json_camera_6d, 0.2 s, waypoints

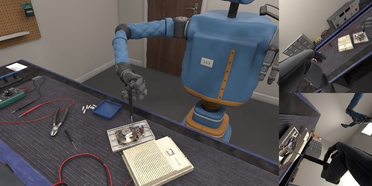R -33 21 686, -31 60 -74, 91 -2 -40, 0, tips 17 34 108, 25 55 109, 6 45 63, -14 43 56. L 403 -71 591, 0 83 55, 55 -46 69, 96, tips 17 13 122, 29 -106 123, 6 -107 125, -18 -107 121. Camera 548, 0 -83 -55
{"right": {"position": [-0.033, 0.021, 0.686], "rotation": [0.257, 0.803, 0.537, 0.915, -0.022, -0.404], "gripper": 0.000, "thumb": [0.017, 0.034, 0.108], "index": [0.025, 0.055, 0.109], "middle": [0.006, 0.045, 0.063], "ring": [-0.014, 0.043, 0.056]}, "left": {"position": [0.403, -0.071, 0.591], "rotation": [-0.834, -0.302, 0.461, 0.551, -0.464, 0.694], "gripper": 0.096, "thumb": [0.017, 0.013, 0.122], "index": [0.029, -0.106, 0.123], "middle": [0.006, -0.107, 0.125], "ring": [-0.018, -0.107, 0.121]}}

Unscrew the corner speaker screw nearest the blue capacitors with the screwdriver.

{"right": {"position": [-0.034, 0.021, 0.686], "rotation": [0.261, 0.813, 0.520, 0.885, 0.013, -0.465], "gripper": 0.000, "thumb": [0.020, 0.042, 0.105], "index": [0.024, 0.046, 0.103], "middle": [0.006, 0.045, 0.063], "ring": [-0.013, 0.043, 0.056]}, "left": {"position": [0.403, -0.071, 0.591], "rotation": [-0.835, -0.302, 0.461, 0.551, -0.463, 0.694], "gripper": 0.096, "thumb": [0.017, 0.013, 0.122], "index": [0.029, -0.106, 0.123], "middle": [0.006, -0.107, 0.125], "ring": [-0.018, -0.107, 0.121]}}
